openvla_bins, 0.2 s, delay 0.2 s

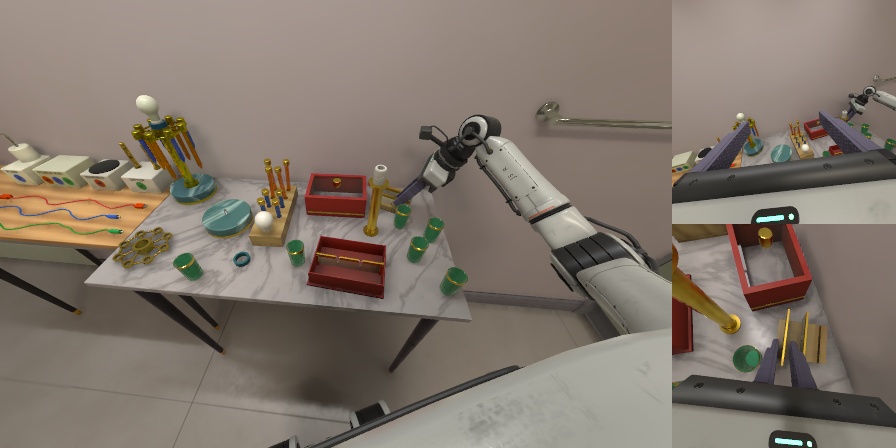R 192 -74 670, -41 46 79, 48 -63 61, 20. L -330 -112 104, 27 -49 83, 96 21 -19, 128. Base. Head -17 46. Camera 476, 0 -70 -72

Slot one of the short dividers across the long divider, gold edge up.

128 128 128 128 128 128 0 128 128 128 128 128 128 255 128 128 128 128 128
